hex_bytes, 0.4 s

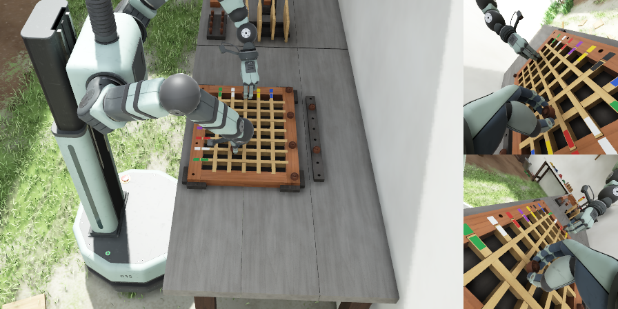R 19 1103 981, -1 100 -1, 1 1 100, 16, tips 12 25 104, 20 55 106, 5 51 104, -8 36 47. L 59 1088 1220, 0 100 2, -17 -2 99, 17, tips 13 -24 104, 20 -55 106, 5 -53 104, -8 -36 47. Base. Camera 1160, 1 76 65, 100 -1 0

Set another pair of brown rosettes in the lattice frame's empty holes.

C8A9678168077F2427F957F87C181280682280F7F983980E80080080EC60AE78197DC7E2CE7FD68027D17E57FE81C7F380B81A7F2800800800800800800
